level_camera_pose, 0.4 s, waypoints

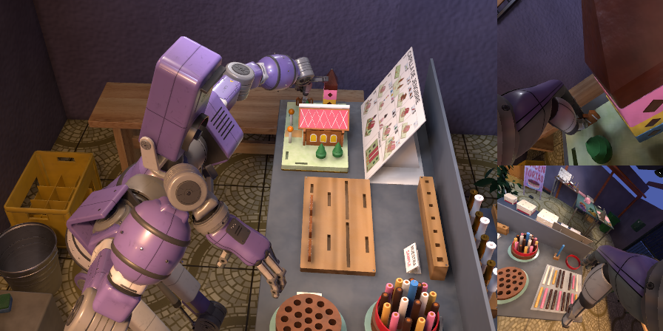R -25 887 701, 0 100 0, 92 0 -39, 96, tips 15 -12 123, 21 106 124, 4 106 125, -13 107 122. L 166 1314 1843, -1 100 2, -9 2 -100, 0, tips 16 -37 124, 17 -54 126, 7 -45 63, -10 -43 56. Base. Camera 2171, -2 66 75, 100 3 0
R494722425500600500592500461096t500500500i500500500m500500500r500500500 L541829711499600502491502400000t500500500i500500500m500500500r500500500 B500500500

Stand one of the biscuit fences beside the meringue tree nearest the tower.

L541829711501600502491502400000t502488496i502512495
